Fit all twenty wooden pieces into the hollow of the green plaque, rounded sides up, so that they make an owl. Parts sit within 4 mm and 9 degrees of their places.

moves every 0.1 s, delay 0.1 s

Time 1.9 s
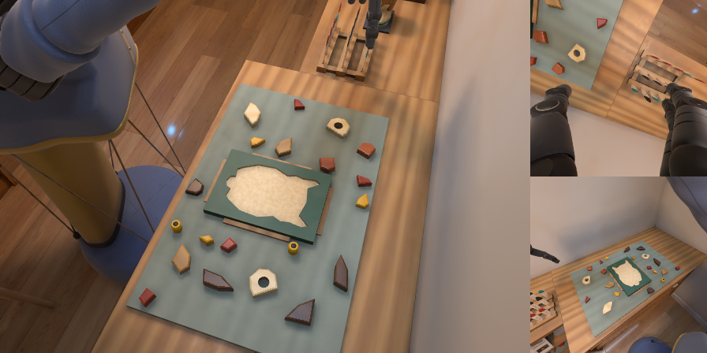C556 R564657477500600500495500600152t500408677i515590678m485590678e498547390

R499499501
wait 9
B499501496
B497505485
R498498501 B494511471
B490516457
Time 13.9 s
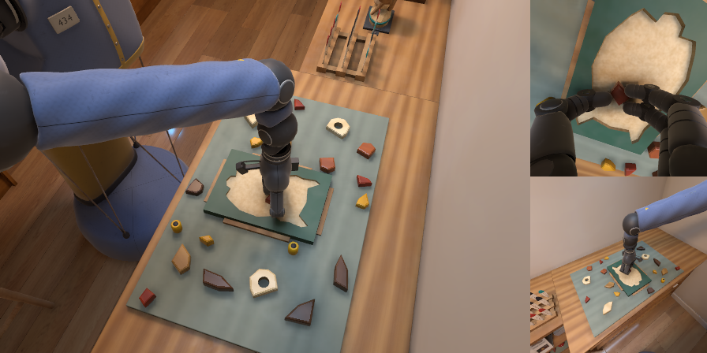C556 R507712375500600500493500600017t500479659i515518661m485518660e420583325

hold
hold
Rt500506497i500495497m500495498
Rt500502499i500498499m500498499
Rt500499500i500501500m500501500
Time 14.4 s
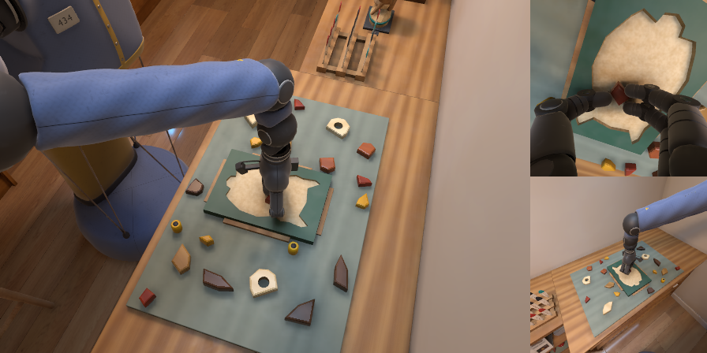C556 R507712375500600500493500600017t500479659i515518661m485518660e420583325

Rt500498500i500502500m500502500
Rt500496500i500504500m500504500
Rt500495500i500507500m500507500
hold
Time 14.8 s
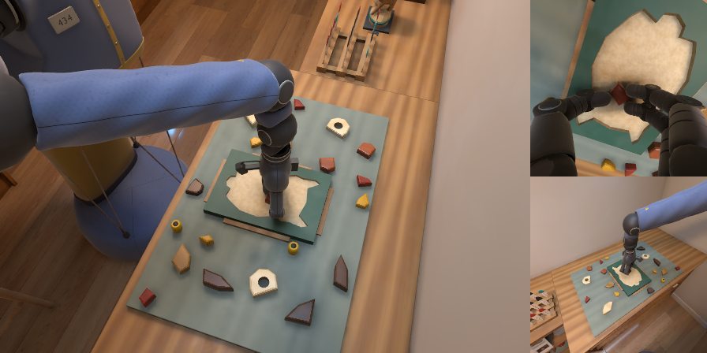C556 R507712375500600500493500600022t500476659i515520661m485520660e420583325

Rt500498500
Rm500501500
hold
R500498502t500501500
R500494502
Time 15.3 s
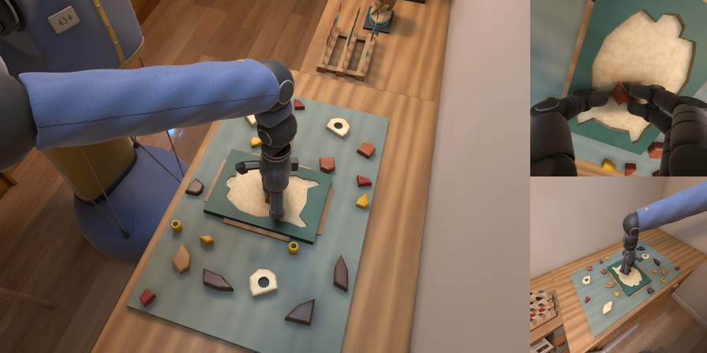C556 R507712375500600500493500600030t500473659i515525661m485525660e420583325

R500489501500499500500
R497490499500497500500
R494495497500494500500
R488498492500487500500
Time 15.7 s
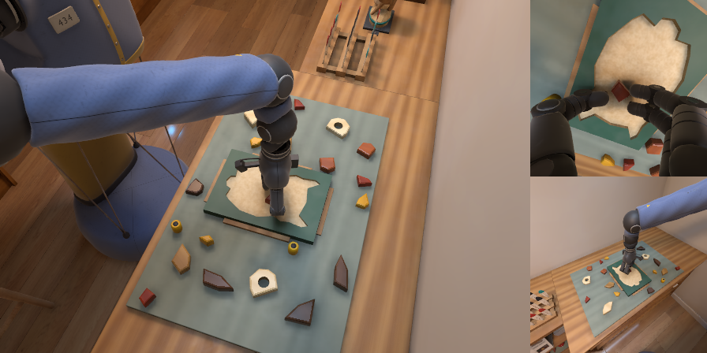C556 R506709375500600500490500599029t500474659i515525661m485525660e419581325

R482497487500478500500
R474496480500468500500e475489488
R467497474500459500500e468487486
R464498471500456500500e464489484
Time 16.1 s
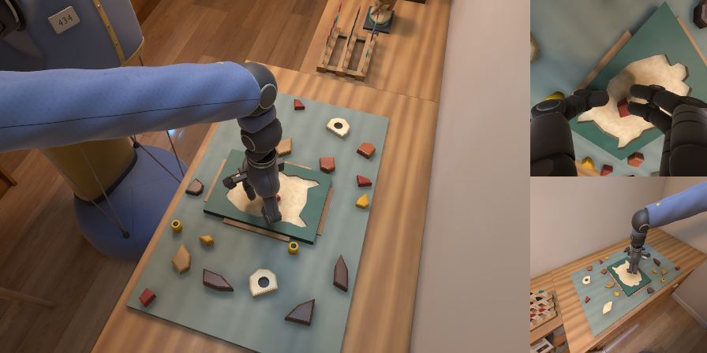C556 R498709368500600500455500589029t500474659i515525661m485525660e412578321

R463498471500455500500e463492483
R464498472500455500500e464492485
R464499472500456501500e465493487
R465499472500456501500e465494488
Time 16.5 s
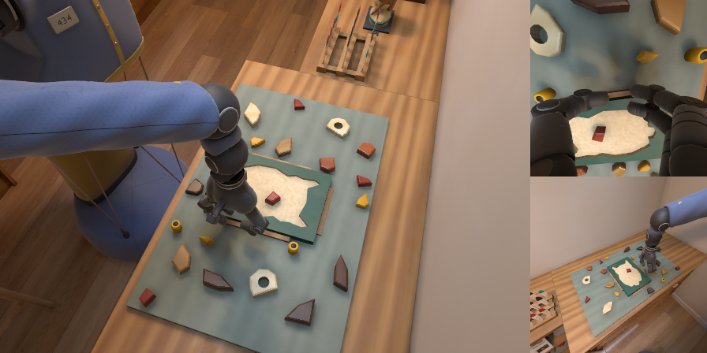C556 R482709355501600500410501543029t500474659i515525661m485525660e396573314

R465498472500456500500e463494488
R465498472500456500500e463495489
R465499473500456500500e463497490
R465499473499456500500
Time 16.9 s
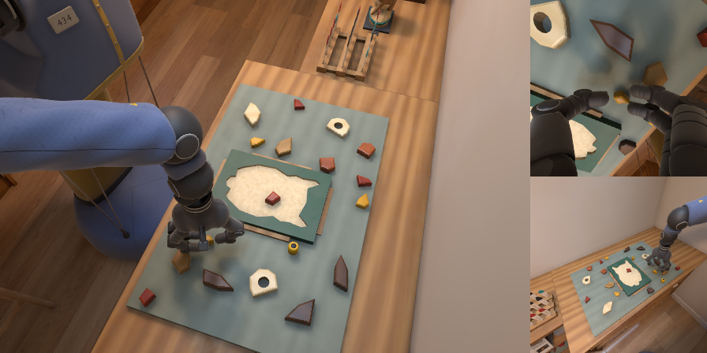C556 R468709343501600500402501481029t500474659i515525661m485525660e380570310

R465498473499457500500
R466498474500458501500e465498493
R467499474500459501500e465501493
R468499475499459500500e462510490
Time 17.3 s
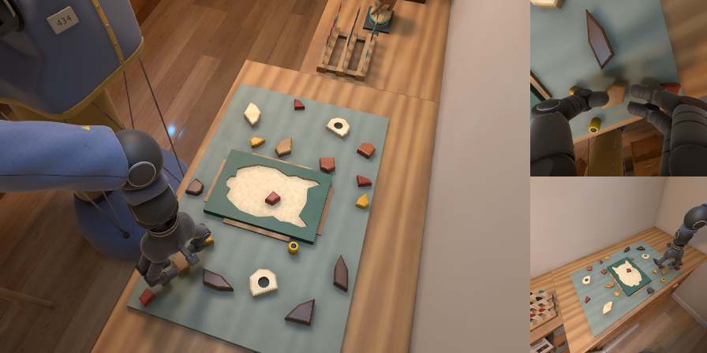C556 R454709331500600501431501428029t500474659i515525661m485525660e363569306

R469500476499461500500e459521486
R472501478500465500500e460534483
R476501481500469501500e462542482
R482501486499477501500e473538486
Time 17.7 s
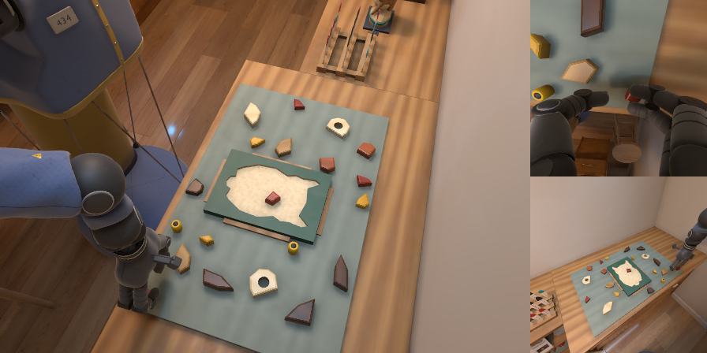C556 R441709321501600501478501403029t500474659i515525661m485525660e346576301

R489500492499486501500e484527491
R496499498e493515495
R499499501500498500500
hold
